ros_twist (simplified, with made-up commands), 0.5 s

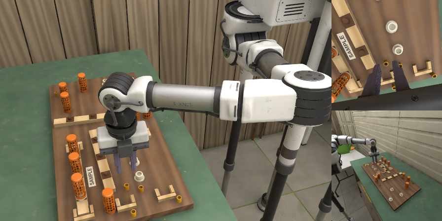R 632 189 90, -1 -1 -100, -100 7 1, 23. Base. Camera 708 753 702, -24 -75 -62, -95 30 0

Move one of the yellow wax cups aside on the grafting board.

twist: {linear: {x: 0.007, y: 0.018, z: -0.046}, angular: {x: 0.00, y: -0.01, z: 0.04}}
gripper: {position: 0.023}
cmd_vel: {linear: {x: 0.000, y: 0.000}, angular: {z: 0.000}}
